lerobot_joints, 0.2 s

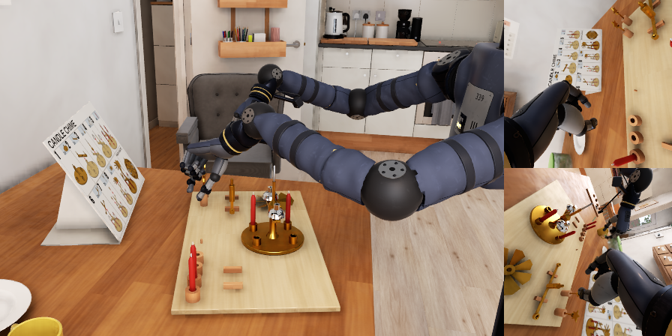R joints 53 46 -38 87 88 -70 -69, 627 -237 186, 43 3 -90, 8 99 7, 19, tips 15 23 124, 15 70 126, 6 43 74, -10 40 66, -21 39 60. L joints 72 21 -68 77 43 -58 -3, 714 54 180, 41 24 -88, -63 77 -8, 13, tips 15 -27 125, 15 -66 125, 6 -43 74, -10 -40 66, -21 -39 60. Torso joints 642. Base. Camera 582 1019 592, 1 -94 -35, -100 -1 1
{"right_j1.pos": 53.4, "right_j2.pos": 45.7, "right_j3.pos": -38.0, "right_j4.pos": 86.6, "right_j5.pos": 87.6, "right_j6.pos": -69.9, "right_j7.pos": -68.6, "right_grip.pos": 19, "right_thumb_x.pos": 15.0, "right_thumb_y.pos": 23.3, "right_thumb_z.pos": 124.1, "right_index_x.pos": 15.4, "right_index_y.pos": 70.1, "right_index_z.pos": 125.7, "right_middle_x.pos": 6.3, "right_middle_y.pos": 43.5, "right_middle_z.pos": 74.3, "right_ring_x.pos": -9.8, "right_ring_y.pos": 40.0, "right_ring_z.pos": 65.6, "right_little_x.pos": -21.4, "right_little_y.pos": 38.8, "right_little_z.pos": 59.6, "left_j1.pos": 71.8, "left_j2.pos": 20.8, "left_j3.pos": -68.2, "left_j4.pos": 77.2, "left_j5.pos": 43.4, "left_j6.pos": -58.1, "left_j7.pos": -2.8, "left_grip.pos": 14, "left_thumb_x.pos": 14.6, "left_thumb_y.pos": -26.6, "left_thumb_z.pos": 124.6, "left_index_x.pos": 15.3, "left_index_y.pos": -66.4, "left_index_z.pos": 125.1, "left_middle_x.pos": 5.9, "left_middle_y.pos": -43.3, "left_middle_z.pos": 74.2, "left_ring_x.pos": -10.0, "left_ring_y.pos": -40.2, "left_ring_z.pos": 66.1, "left_little_x.pos": -21.5, "left_little_y.pos": -38.7, "left_little_z.pos": 59.8, "t1.pos": 642.3, "forward.pos": 0.0, "left.pos": 0.0, "turn_left.pos": 0.0}

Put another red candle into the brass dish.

{"right_j1.pos": 53.5, "right_j2.pos": 45.7, "right_j3.pos": -38.0, "right_j4.pos": 86.6, "right_j5.pos": 87.6, "right_j6.pos": -69.9, "right_j7.pos": -68.5, "right_grip.pos": 20, "right_thumb_x.pos": 15.2, "right_thumb_y.pos": 23.1, "right_thumb_z.pos": 124.1, "right_index_x.pos": 15.4, "right_index_y.pos": 70.1, "right_index_z.pos": 125.6, "right_middle_x.pos": 6.3, "right_middle_y.pos": 44.2, "right_middle_z.pos": 74.3, "right_ring_x.pos": -9.9, "right_ring_y.pos": 40.0, "right_ring_z.pos": 65.8, "right_little_x.pos": -21.2, "right_little_y.pos": 38.8, "right_little_z.pos": 59.6, "left_j1.pos": 71.3, "left_j2.pos": 26.4, "left_j3.pos": -67.4, "left_j4.pos": 76.0, "left_j5.pos": 50.5, "left_j6.pos": -53.9, "left_j7.pos": -12.3, "left_grip.pos": 14, "left_thumb_x.pos": 14.9, "left_thumb_y.pos": -26.7, "left_thumb_z.pos": 124.6, "left_index_x.pos": 15.1, "left_index_y.pos": -66.7, "left_index_z.pos": 125.1, "left_middle_x.pos": 5.7, "left_middle_y.pos": -43.2, "left_middle_z.pos": 74.2, "left_ring_x.pos": -10.0, "left_ring_y.pos": -40.2, "left_ring_z.pos": 65.9, "left_little_x.pos": -21.0, "left_little_y.pos": -38.7, "left_little_z.pos": 59.3, "t1.pos": 642.1, "forward.pos": 0.0, "left.pos": 0.0, "turn_left.pos": 0.0}
